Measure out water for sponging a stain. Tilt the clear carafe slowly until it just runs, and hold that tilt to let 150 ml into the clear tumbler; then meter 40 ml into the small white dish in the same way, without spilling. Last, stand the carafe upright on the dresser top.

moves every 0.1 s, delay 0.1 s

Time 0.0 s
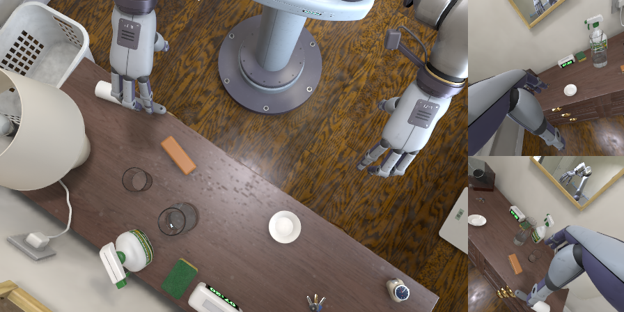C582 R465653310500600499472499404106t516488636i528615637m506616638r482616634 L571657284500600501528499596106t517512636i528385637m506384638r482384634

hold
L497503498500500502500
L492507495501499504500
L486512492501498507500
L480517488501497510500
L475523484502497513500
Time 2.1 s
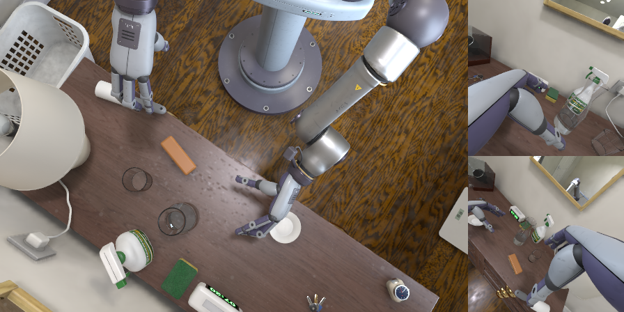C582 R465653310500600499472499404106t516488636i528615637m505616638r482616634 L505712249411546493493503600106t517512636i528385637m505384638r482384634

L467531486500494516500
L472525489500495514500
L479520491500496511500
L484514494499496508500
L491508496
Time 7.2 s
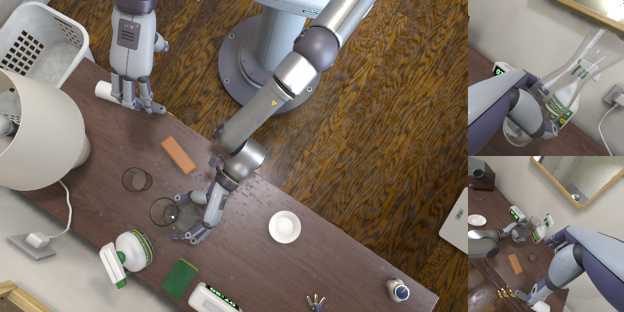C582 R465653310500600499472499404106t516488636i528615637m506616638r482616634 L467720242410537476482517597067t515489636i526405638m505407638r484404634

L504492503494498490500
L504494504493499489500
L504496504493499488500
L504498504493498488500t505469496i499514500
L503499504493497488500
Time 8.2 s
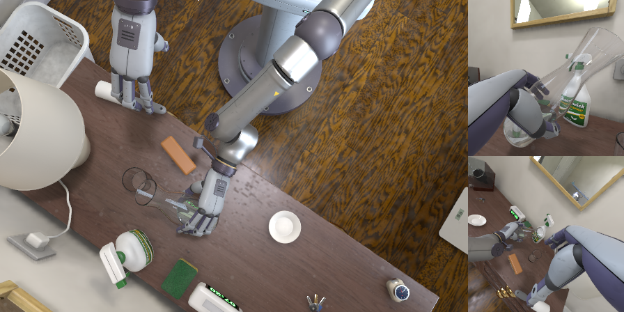C582 R465653310500600499472499404106t516488636i528615637m506616638r482616634 L471721245435562456487548587067t518490636i526405638m505407638r484404634

L503503505493497485500
L503502505493496485500
L503502505493496486500t501469496
L502502505493496486500
L502503504494496486500
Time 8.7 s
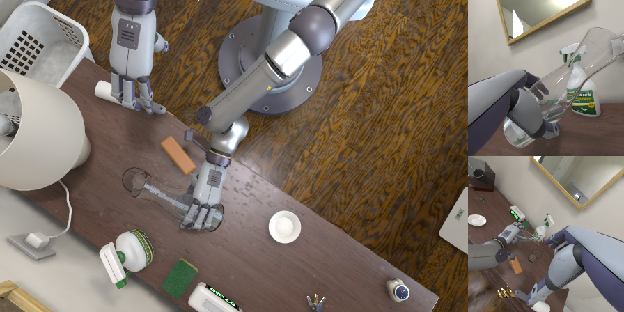C582 R465653310500600499472499404106t516488636i528615637m506616638r482616634 L474724247456570443496562579067t518490637i526405638m505407638r484405634

L502502505495497487500
L502502504495497488500
L502501503495497489500
L501502503496498491500
L501501503498498492500
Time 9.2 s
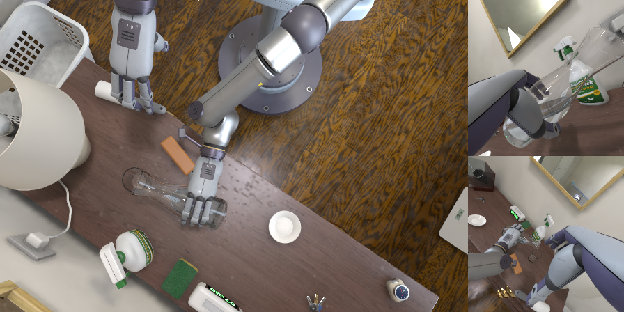C582 R465653310500600499472499404106t516488636i528615637m505616638r482616634 L475726248475571434506569572067t518490637i526405638m505408638r484405634

L501500502498498493500
L501499502498499495500t500468495i499514499
L500500502499499497500
hold
hold
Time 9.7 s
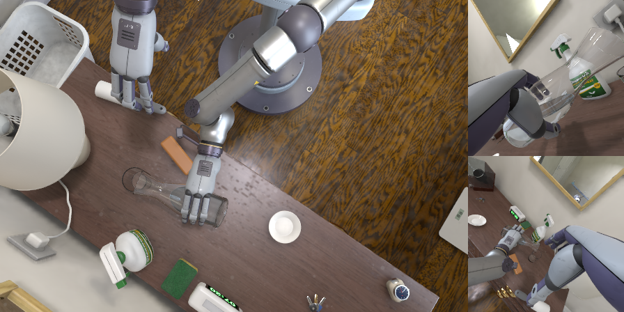C582 R465653310500600499472499404106t516488636i528615637m505616638r482616634 L476727249482571432509570571067t518490636i526406638m505408638r484405634

hold
Lt501464494i499519499m500513498
hold
L501497501500500499500
L500496501500500498500
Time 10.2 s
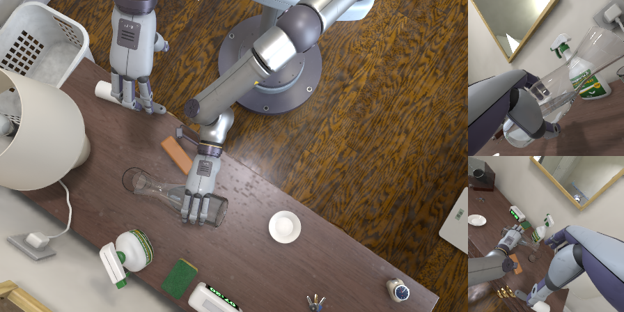C582 R465653310500600499472499404106t516488636i528615637m505616638r482616634 L476727249482571432509570571066t518490636i526407638m506408638r484405634

L500496501499500497500
L499497501499500496500
L499498502499500496500
L499498502499500497500
L500499502500500497500
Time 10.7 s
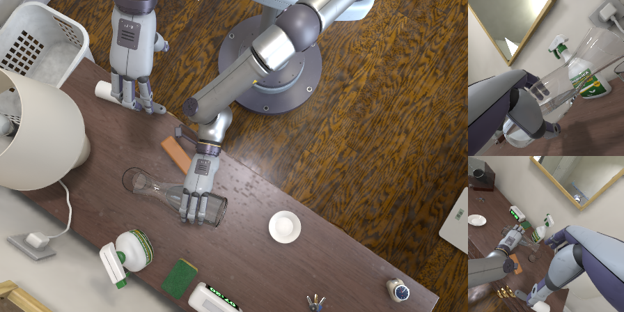C582 R465653310500600499472499404106t516488636i528615637m506616638r482616634 L476726249486570430514571569066t518490636i526407638m505408638r484405634

L500499501500500497500
L499499501
L499499501500500499500
L500497501499500498500
L500496501
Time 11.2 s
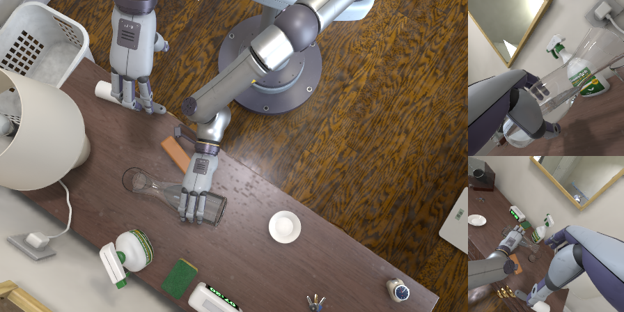C582 R465653310500600499472499404106t516488636i528615637m506616638r482616634 L476726249489570429516571568066t518490636i526407638m505408638r484405634

hold
L500497501
L500497501500500499500
L500496500
L500496500500500499500
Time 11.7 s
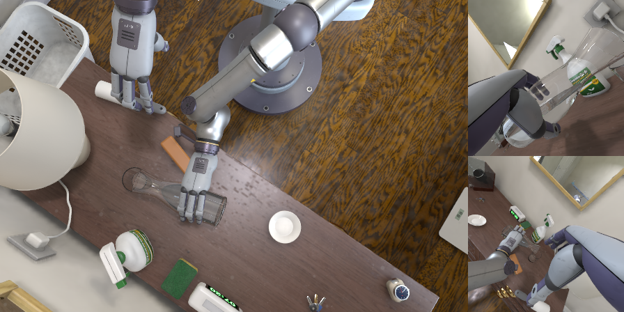C582 R465653310500600499472499404106t516488636i528615637m506616638r482616634 L475726249490570429517572568066t518490636i526407638m505408638r484405634

L500496501500500499500
L500497501500500499500
L500497501500500499500
L500497500500500499500
L500496501500500499500
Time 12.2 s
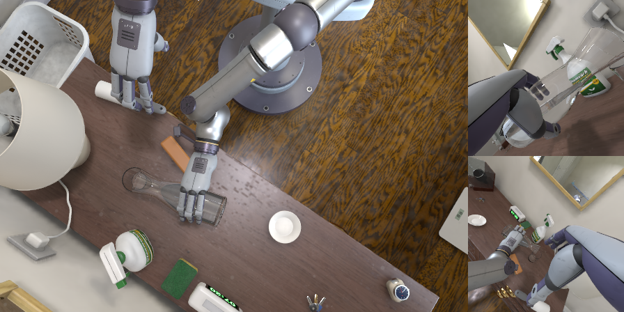C582 R465653310500600499472499404106t516488636i528615637m506616638r482616634 L475725249491569428518572567066t518490636i526407638m506408638r484405634

L500497501500500499500
L500496501500500499500
L500497500500500499500
L500496501500500499500
L500497501
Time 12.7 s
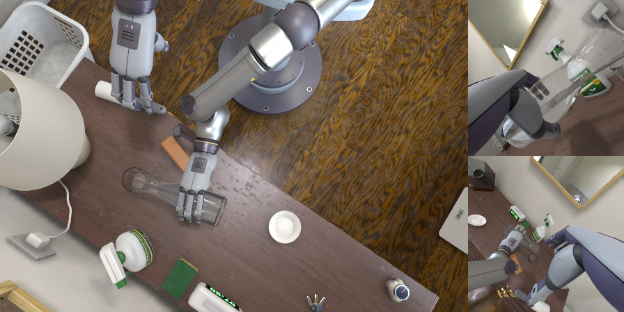C582 R465653310500600499472499404106t516488636i528615637m506616638r482616634 L475725249492569428520572567066t518490636i526407638m505408638r484405634

L500496501500500499500
L500497500500500498500
L500496501
L500497501500500499500
L500496501
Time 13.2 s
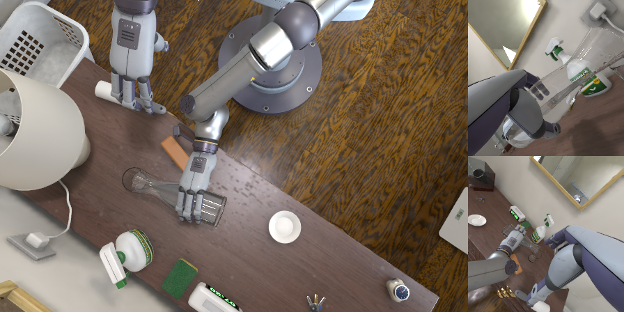C582 R465653310500600499472499404106t516488636i528615637m505616638r482616634 L476724249494569428521572566066t518490636i526407638m506408638r484405634

L500497501500500499500
L499496501
L499497500500500499500
L500496500500500499500
L500497501500500499500
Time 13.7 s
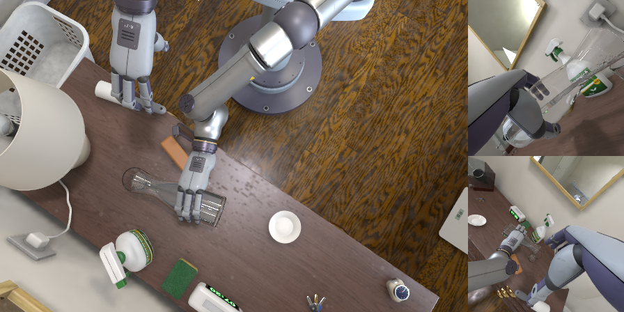C582 R465653310500600499472499404106t516488636i528615637m506616638r482616634 L475723249495568427522572566066t518490636i526407638m505408638r484405634

L500496501500500499500
L500497501500500499500
L500496501500500499500
L500497501500500499500
L500496501500500499500
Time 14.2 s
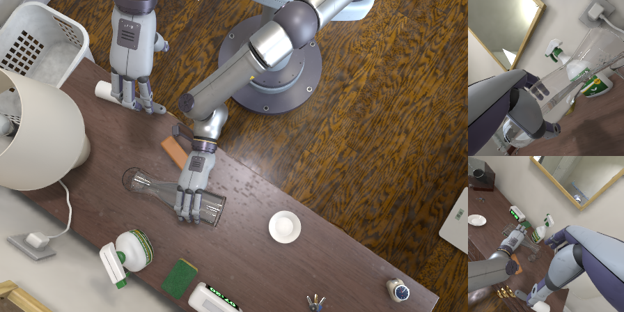C582 R465653310500600499472499404106t516488636i528615637m505616638r482616634 L475722249496568427523572565066t518490636i526407638m506408638r484405634

L500496500500500499500
L499496500500500499500
L500497501500500499500
L500497501500500499500
L500496501500500499500
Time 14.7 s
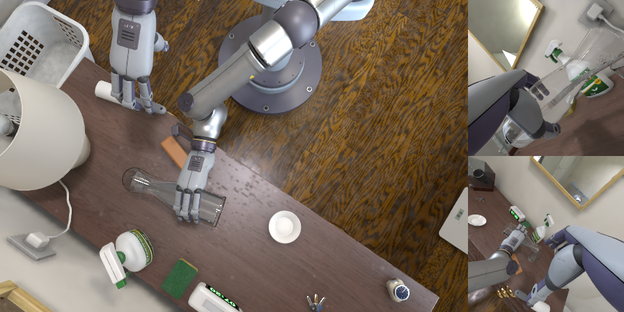C582 R465653310500600499472499404106t516488636i528615637m506616638r482616634 L475722249497567426525572565066t518490636i526407638m505408638r484405634

L499497501500500499500
L500497501500500499500
hold
hold
hold
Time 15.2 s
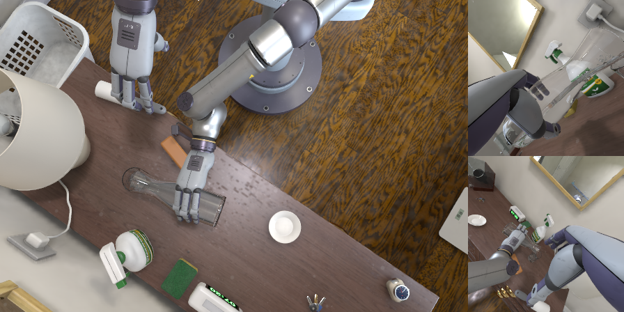C582 R465653310500600499472499404106t516488636i528615637m506616638r482616634 L475721249498567426526572565066t518490636i526407638m505408638r484405634

hold
hold
hold
hold
hold
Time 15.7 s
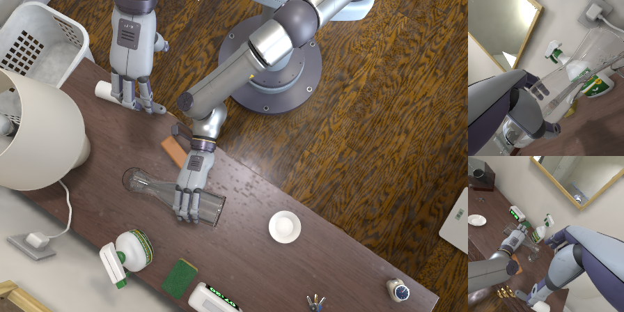C582 R465653310500600499472499404106t516488636i528615637m506616638r482616634 L475721249498567426526572565066t518490636i526407638m506408638r484405634

hold
hold
hold
hold
hold
